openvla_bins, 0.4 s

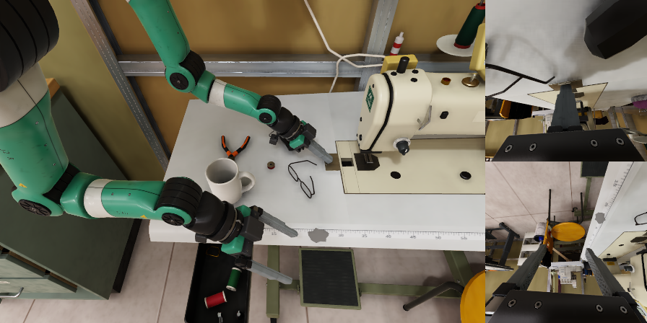R 88 182 542, 78 49 40, 22 -80 56, 80. L 255 -9 833, 77 53 35, 26 -76 60, 0. Base. Camera 675, -12 -64 -76

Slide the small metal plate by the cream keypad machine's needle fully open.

128 128 128 128 128 128 255 127 128 128 128 128 128 1 128 128 128
